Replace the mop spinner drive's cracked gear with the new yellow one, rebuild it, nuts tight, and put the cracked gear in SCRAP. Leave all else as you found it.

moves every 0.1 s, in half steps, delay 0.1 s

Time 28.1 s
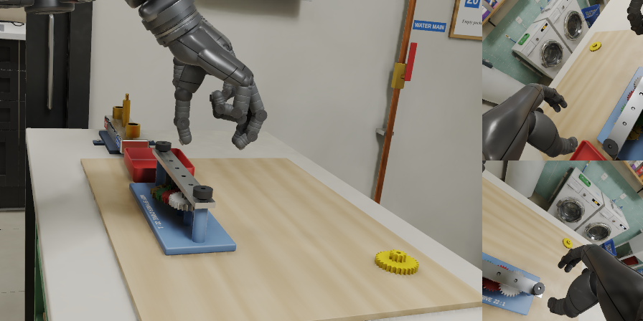C516 R497548437500600500598500522053t515512624i524579626m507581625r490540566l479539560e483491353 L489546497501600500401501513053t515488624i524421626m506419625r490460567l479461560e406511553

R498516510501506498500t499500500i500500499m500499500 L449526476500532500500t499500500i500500499m500501500
R501512509500506500500t499500500i500501500 L461520483500524500500t500499500i500499500
R500506504t500499500l501500500 L480510490500514500500
Ll500500501
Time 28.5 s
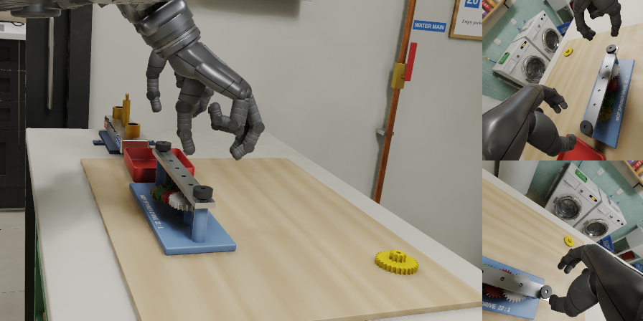C516 R498552440500600500599500517048t515515624i524578625m507578625r490540566l478539559e484493357 L478551493501600500407500536047t515485624i524422625m506422625r490460566l479461559e400514556

hold
hold
hold
hold
hold
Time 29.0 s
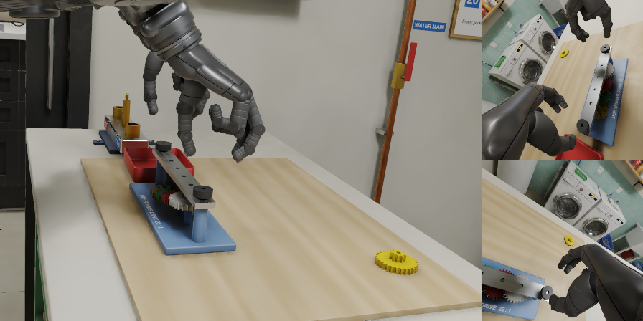C516 R498552440500600500599500516048t515516624i524579625m507578625r490540566l479539559e485493358 L478552493500600500407500538048t515484624i524421625m506422625r490460566l479461560e399514556

R498498499 L496496499
hold
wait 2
R496500499500512500500 L499500497500522500500
R495502496500524500500e503492527 L497502497500544500500
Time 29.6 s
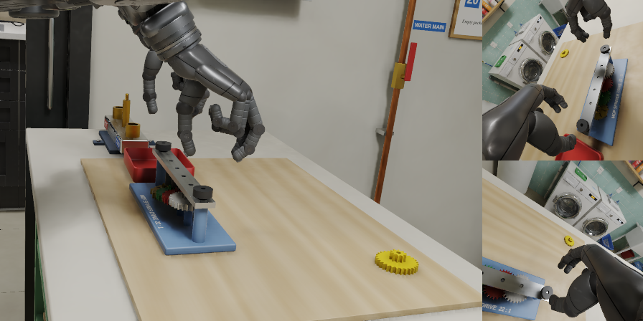C516 R498552440500600500599500516048t515516624i524579625m507578625r490540566l479539559e485493358 L477552492500600500407500538048t515484624i524421625m506422625r490460566l479461560e399514556

R494504498500532500500 L497504497500560500500
R494504498501536498500 L494506498500568500500
R494504498500540500500 L495506496500576500500
R495504496500542500500 L495504496500582500500
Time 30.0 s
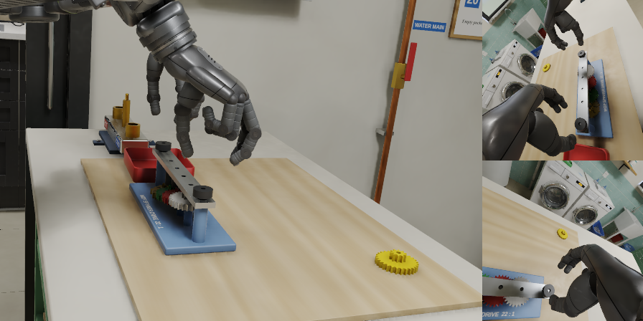C516 R497553440500600500600500495048t515516624i524579625m507578625r490540566l479539559e486492363 L477553492500600500428500570048t515484624i524421625m506422625r490460566l479461560e400517556

R495506496500544500500e503492544 L497504497500590500500
R495506496500546500500e497474548 L498504495500598500500
R495504496500548500500e491460552 L496504494500604500500
R493504495500548500500e487456551 L495506496500610500500
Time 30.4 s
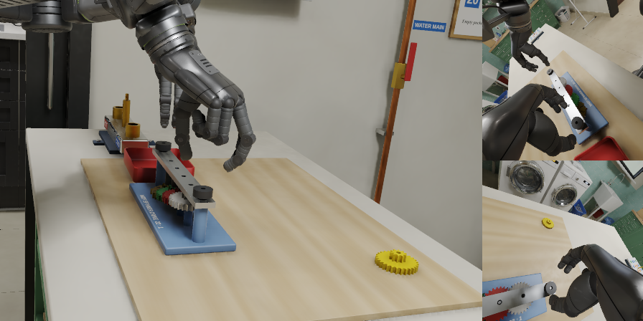C516 R496555439500600500593500465048t515516624i524579625m507578625r490540566l479539559e486490372 L476554492500600500483500599048t515484624i524421625m506422625r490460566l479461560e409520551

R493502495500546500500e487462544 L495504496501612498500
R495502496500544500500e489472541 L496504494501612498500e576476435
R495504496500542500500e490478537 L496504494503610499500e568446438
R495504496500538500500 L497504497502606501500e557424440
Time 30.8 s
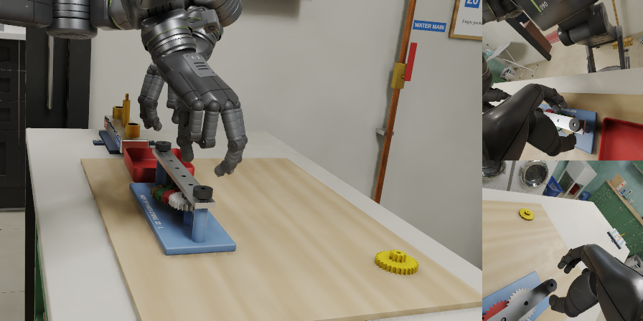C516 R495556439500600500577500436048t515516624i524579625m507578625r490540566l479539559e484483381 L476556491500600499558500582048t515484624i524421625m506422625r490460566l479461560e424519539

R495504496500534500500 L496502499502594501500e544428446
R495504496500528500500e497496520 L496502499500578500500e532440455
R494502498500516500500 L497502497500548500500
hold
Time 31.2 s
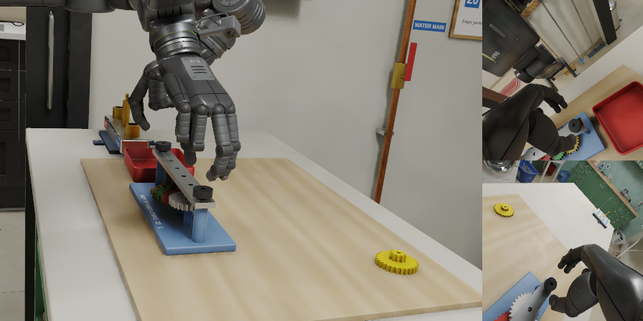C516 R495557438500600500558500419048t515516624i524579625m507578625r490540566l479539559e483481386 L475557490500600500596500527048t515484624i524421625m506422625r490460566l479461560e434505528

hold
R500498500500500500500 L497498501501500498500
hold
hold
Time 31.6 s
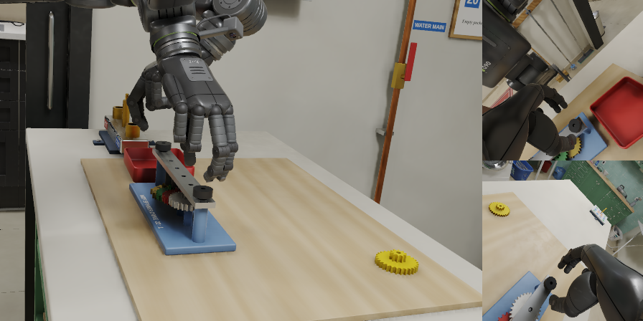C516 R495557438500600500556500417048t515516624i524579625m507578625r490540566l479539559e482481387 L475557490500600500598500519048t515484624i524421625m506422625r490460566l479461560e434504527

hold
R500516500500498500500t500502501i500497500m500497500 L503516499t500497500i500503500m500503500e505492491
R502534501t500505501i500495500m500495500 L504534500500498500500t500495500i500505500m500505500e509496488
R502538501500496500500i500495500m500495500 L504538500500496500500i500505500e505506493
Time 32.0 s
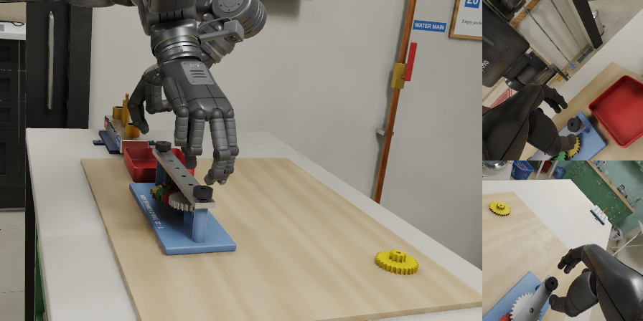C516 R495559438500600500557500418046t515516624i524577625m507577625r490540566l479539559e482481387 L476559490500600500598500519045t515483624i524423625m506423625r490460566l479461560e434503527

R501530498t500505500i500495500m500495500 L500530500500496500500t500496500i500505500m501505500e500512500
R498516499500496500500t500505500i500495500m500495500 L498516499500496500500t500497500i500505500m501505500
R496504499500496500500t500505500i500495500m500495500 Lt500497500i500505500m500505500
Rt500505500i500495500m500495500 L496498499500496500500t500497500i500505500m500505500
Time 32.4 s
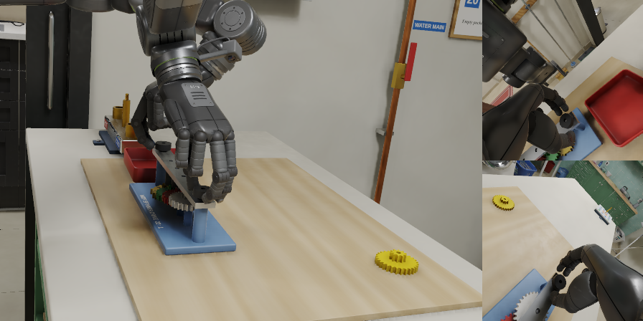C516 R495565438500600500558500419033t515523625i524571625m506570625r490540566l479539559e484485388 L476565491500600500598500522034t515478624i524429625m507430625r490460566l479461560e435504526

R498498499500498500500t500505500i500495500m500495500 Lt500496500i500505500m500505500
R498498499500496500500t500506500i500495500m500495500 L498498499500496500500t500496500i500505500m500505500
Rt500506500i500495500m500495500 Lt500496500i500505500m500505500
R498498499500496500500t500506500i500499500m500499500 L498498499500496500500t500496500i500505500m500505500
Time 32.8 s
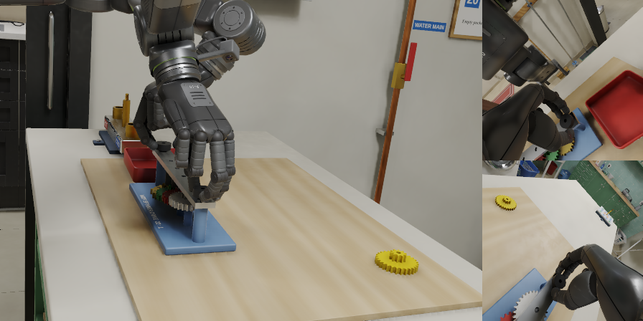C516 R495565438500600500560500420022t515528625i524565626m506565626r490540566l479539559e484485388 L476565490500600500597500524024t515474624i524435626m506435625r490460566l479461560e435504526

R498498499500492500500t500508498i499496499m500497499r500501499 L498498499500492500500t500496500i500500499m500500499
R498498499500466500500t501515495i499492498m499493497r500500497l500500498 L500498500501466498500t499500500i500502499m500502499
R498498499500436500500t502521492i498488496m499489495e498484465 L500498500501436498500t500492498i499506498m500505498l500500499e473504537
R499498497500412500500r500500497l500500497 L497498501498412499500t502485496i498510498m499510497r500500497l500500497
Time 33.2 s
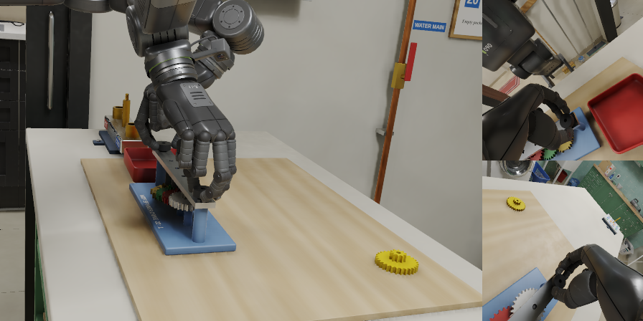C516 R495565438500600500573500431019t516530625i524564626m506563625r490540564l479539558e484484387 L476565490500600500592500540022t515472624i524436625m507436625r490460566l479461560e434505528

R499498497500398500500t501522492i498488496m500489495r500500497e497484424 L497498501498398499500t503479493i498512497m499513495l501500497
R499496497502390501500m500489496r500500497l501501498 L498498499500390500500m499512495r500500497
R498496499502386501500r500500497l501501498e489496393 L498498499500384500500t503479493r500500497l501499497
R498496499500386500500t500520494i498489497m500491497r500500497l500501498 L498498499500384500500
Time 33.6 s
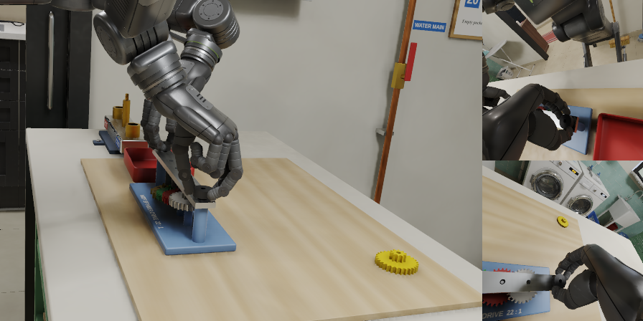C516 R495565438499600500600501498017t516531624i524564625m506562625r491540561l479540555e483481372 L476565491500600501542500591018t515471624i524438625m506438625r490460563l479461557e423506540

R498496499501388498500t500522492m500490496l500500498e479506398 L497498501498388499500t503483494i498509497m500510496r500500497e417476554
R497498497503396499500r500501497l500500498 L497498501498396499500t502485496i498508498m500509497r500500497l500500498
R497498497502406501500i498488496l500501498 L498498499500406500500t503484495l500500498
R498498499499420502500e482486469 L498498499500422500500t503481495i498509497m499511496r500499498l500500498e461456513
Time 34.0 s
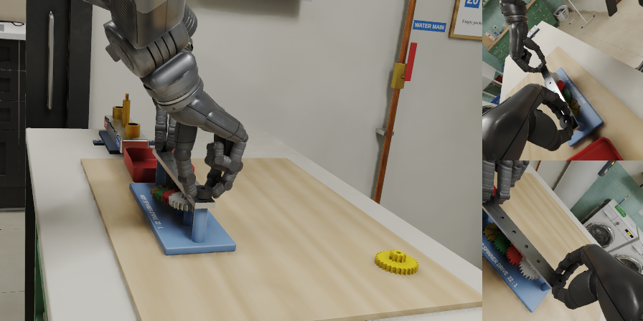C516 R495565438500600500574500568017t516531624i524564626m506563625r491540558l479540553e479482351 L476565491500600500467500594018t515471624i524438625m507437625r491460559l479460554e407502552

R498498499500436500500 L498498499501438498500t503482495l500499498
R498498499500448500500t499521493r499501499l500501499 L497498501501446498500t502485496i499507498m499508497r499499498
R498498499500450500500e502512490 L497498501500448500500r499499499
R500498500500450500500e510548478 L496500500499448502500t502484495i499508497m500509496l500499499e499456487
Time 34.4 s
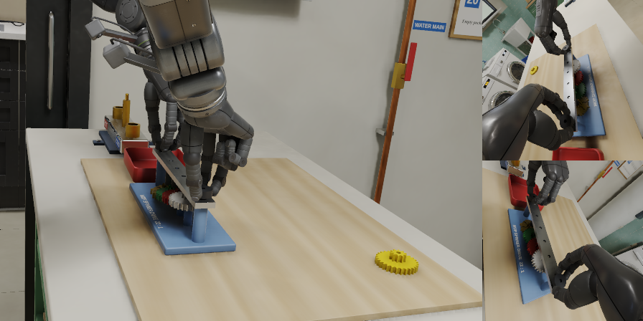C516 R495565438500600500536500593017t516531624i524564626m506563625r490541556l478542551e476480347 L476565491500600500429500571019t515471624i524438626m506438626r490459557l479459552e401493553

R500498500500448500500r500502500e513574471 L496500499499448502500t502482495i498510497m500510496r500498499e500478494
R498496499500442500500e516588476 L496500499502444501500t503480493m500511495e500514504
R498496499500434500500e517592489 L496500499502434501500t504479493i498510497m499512495e506546511
R500498500500424500500 L496500500500424500500
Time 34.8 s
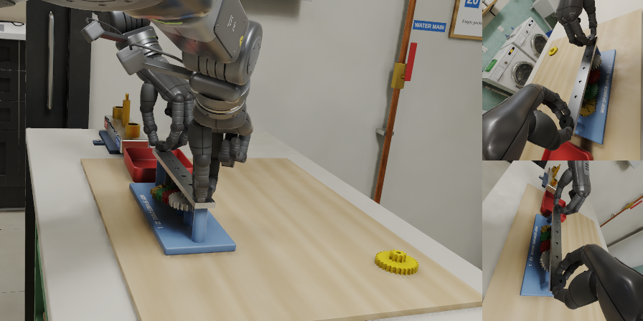C516 R495565438500600500498500600017t515531624i524563625m506563625r490543556l478542551e479492342 L476565490500600500408500539018t514471624i524439625m507437626r490457556l478458551e401488552

R500498500500412500500 L497498501500412500500
R498498499500400500500 L498498499502398501500
R500498500500394500500e529526580 L498498499502390501500
R500498500501386498500 L498498499500386500500
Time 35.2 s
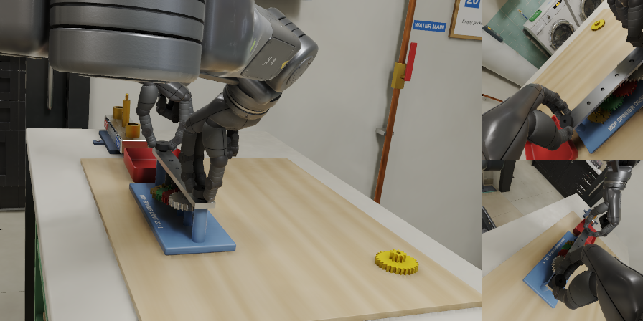C516 R496565438500600500439500579017t515531624i524563625m506563625r490543556l478542551e484505348 L476565490500600500403500476018t515471624i524438626m506437626r490457556l478458551e408494550

R498498499501384498500e522508605 L499498497499384502500e588492420
R498498499498384499500 L499498497501384503500e586488415
R498498499498386499500e509486606 L499498497503386503500
R498498499499392497500 L497498497501390503500e558492426
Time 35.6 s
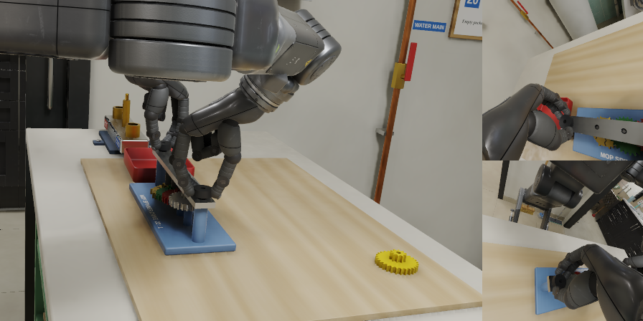C516 R496565438499600500401499510017t515531624i524563625m506563625r490543556l478542551e488508368 L476565490501600499451500413018t515471624i524439625m506438625r490457556l478458551e425492536

R497496501499404497500 L497498497501402503500e543476431
R498496499498424499500e496484556 L497498497501422503500e528468444
R498496499498456499500 L497498497499456502500
L497498497499484502500
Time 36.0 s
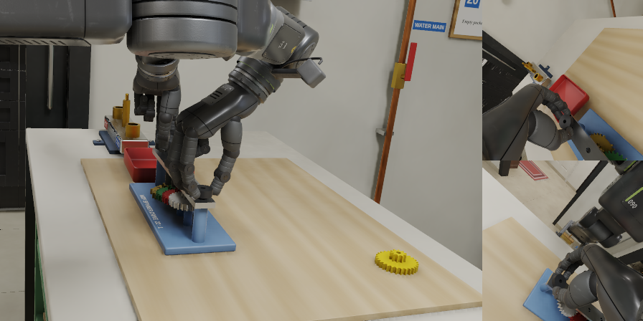C516 R496565438499600500413499451017t514531625i524563625m506563625r490543556l478542551e488505384 L476565491501600500511500401018t515471624i524439625m506437626r490457556l478458551e434488523

hold
Lt504483495i498508497m500510496
Lt503485496i498507498m500509497
Lt503483495i498509497m500510496
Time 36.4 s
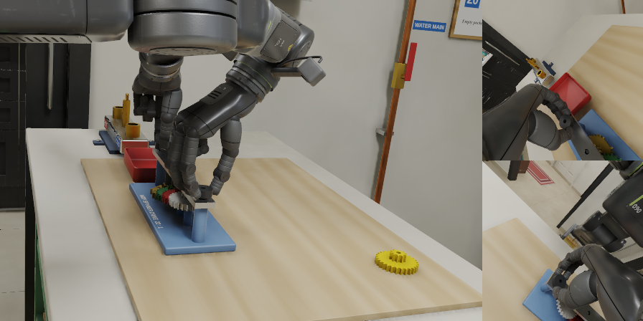C516 R496565438500600500414500448017t514531625i524563625m506563625r490543556l478542551e488504385 L476565491500600500514500401018t515471624i524439625m506437626r490457556l478458551e434488521

Lt503481494i498510497m500511495
Lt503479493i498511496m499512495
R499496497 Lm499512495
Rt502522492
hold
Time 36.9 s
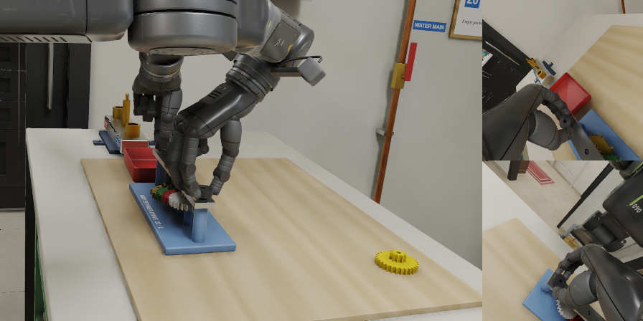C516 R496565438500600500414500449017t514531624i524563625m506563625r490543556l478542551e488504385 L476565491500600500514500401018t515471624i524438625m506438626r490457556l478458551e434488521

hold
Rt501514496i498492498m500493498 L497498497500502500500t502486496i499507498m500508497
R496496499500502500500t500503499i500498499m500498499 L497498497500504500500t500497499i500502499m500502499
R496496499500508500500t500499500i500501500m500501500 L497498497500508500500t500501500i500499500m500499500
R498496499500516500500t500499500i500501500m500501500 L496498499500516500500t500502500i500499500m500499500
R499496497501540498500t500499500i500502500m500502500 L496498499500538500500t500502500i499499500m500499500
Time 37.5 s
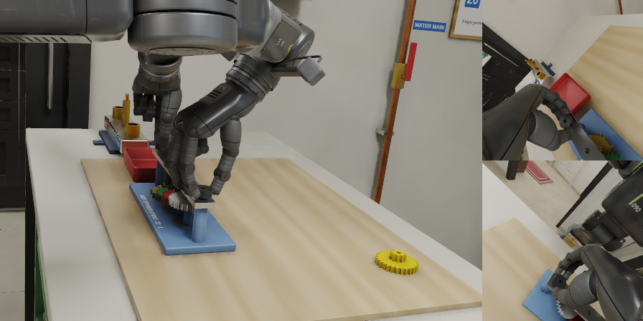C516 R495565438500600500413500451020t514529625i524564625m505563626r490543556l478542551e488504384 L476565490500600500511500401020t515472624i524437626m506436626r490457556l478458551e434488521

R499498497501566498500t500498500i500502500m500503500e502502456 L498498499498566499500t500502500i499498500m500498500e476482525
R499498497500590500500t500493500i500507500m500507500r500499502l500499501 L498498499498588499500t500506500i500493499m500492499r500501502l500501501
R496498499500602500500t501493500m500507500r500500504l501498505e497502418 L498498499500602500500t500505500i500492499m500492499r500503503l501503503
R496498499502610501500t501495500m501504500r500499504l500499503e492498403 L496498500501610498500r500502506l500502505
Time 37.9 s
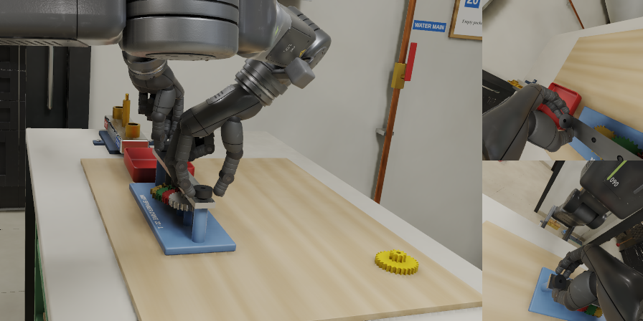C516 R496565438500600499400500491027t514526625i524567626m505568626r490543557l478542551e489505376 L476565490500600499469499405027t515475624i523433626m506433626r490458556l478459551e430485527

R498498499502614501500t501499500i499501500l501498505 L496498500501614498500i500498500m500499500r500501504e427496575
R498498499502614501500r500497504l500499504 L496498500500614500500r500500503l500500502
R498498499501612498500r500498504e472478406 L497498503500612500500r500500502l501500502e416506569
R496500499501606498500r500499504 L499498504498606499500r500500502
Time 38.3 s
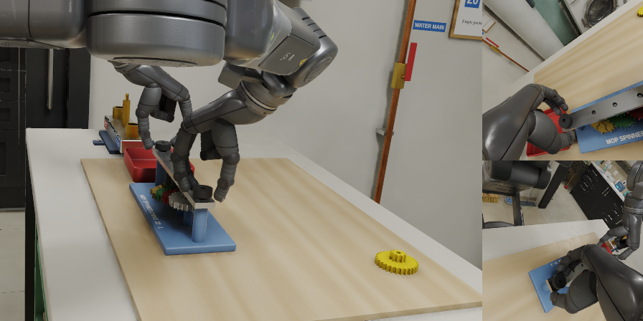C516 R496565438500600499424500565035t515521625i524572626m506572626r490541561l479539557e486503356 L476565490500600500410500456036t515478624i524427625m506428625r490460562l478461556e416484541

R496498500503598499500r500500502l500500501 L499496502498598499500r500500502
R496498500502582501500r500500502e476454461 L499498502498582499500r500500502l500500502e461492517
R498496499502566501500l501500501 L499498502498566499500r500500502e482472497
R498496499500560500500 L501498503498558499500r500500502l500500502
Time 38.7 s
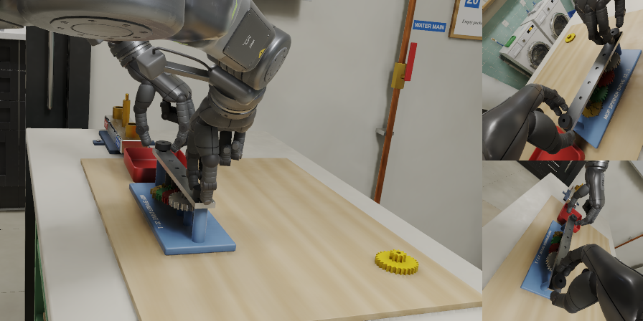C516 R495565438500600500483500598035t515522625i523572626m506572626r490540565l478539559e480496343 L475565490499600500403499524036t515479624i524428625m506428625r490460564l479461558e403484549

R496498499500556500500 L501496503500554500500e493512508
R496498500500554500500 L501496503501554498500e490554526
R496498500500552500500e495474509 L497498501498554499500e493578529
R496498500500556500500e504516495 L497498501498558499500e498590523
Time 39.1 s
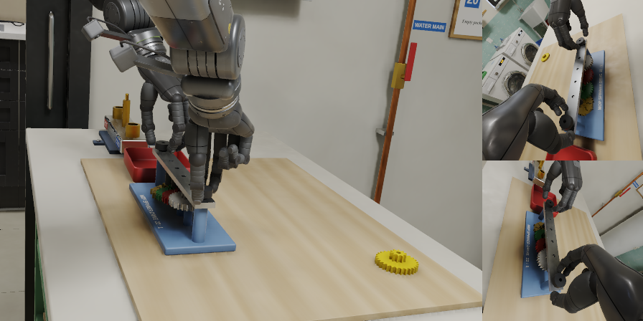C516 R495565437500600500523500597035t515522625i523572626m506572626r490540566l479539559e477484344 L476565490500600500420499560035t515479624i524428625m506428625r490460566l479461559e401486551

R498500499500564500500e512548490 L498500499500564500500e509586516
R502496501500574500500e519554501 L498498499501572498500
R502496501501588498500 L499498497501586498500
R500496500501600498500 L501498498500600500500
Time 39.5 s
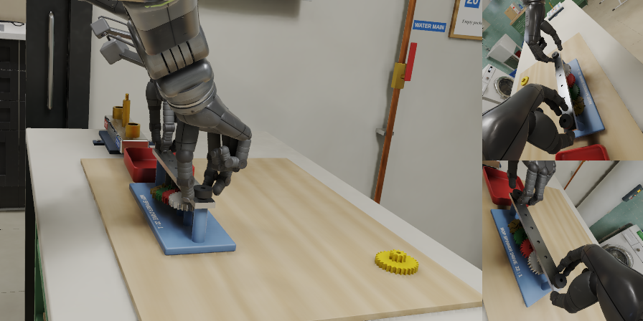C516 R495565437499600499563501578035t515522625i523572626m506572626r490540566l479539559e479490344 L476565491500600500454500589035t515479624i524428625m506428625r490460566l479461559e403502554

R497498501501608498500 L500498500500608500500e577530455
R497498501500614500500 L498498499500614500500
R497498501500616500500e523494618 L498498499500616500500e583508433
R497498501498616499500e511488616 L499498497500616500500e581492424
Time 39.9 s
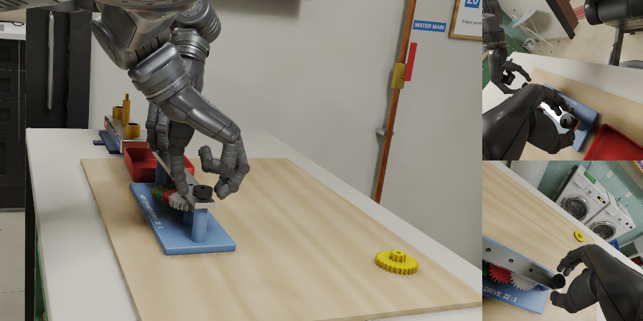C516 R495565438500600501599500514035t515522625i523572626m506572626r490540566l479539559e485492359 L476565491500600500526500597035t515479624i524428625m506428625r490460566l479461559e417509546

R498498499498614499500 L498498499501612498500
R496500499497606501500e499496587 L498498499503604499500e559486430
R496500499499594502500e491480574 L498498499503594499500
R497496501500570500500e487468557 L498496499503572499500e529480458
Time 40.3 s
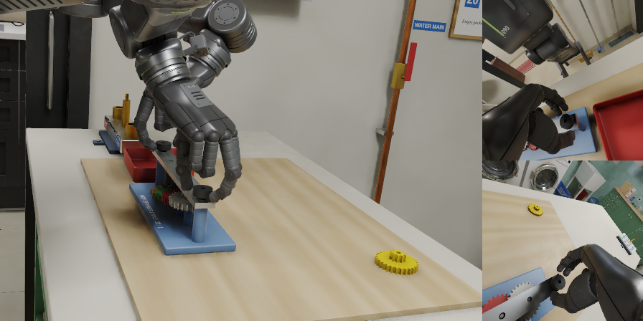C516 R495565438500600500579500439035t515522625i523572626m506572626r490540566l479539559e486492380 L476565490500600498587501549035t515479624i524428625m506428625r490460566l479461559e431508532

R498496499500536500500 L497498501503538499500
hold
R498498499
R498498499500500500500
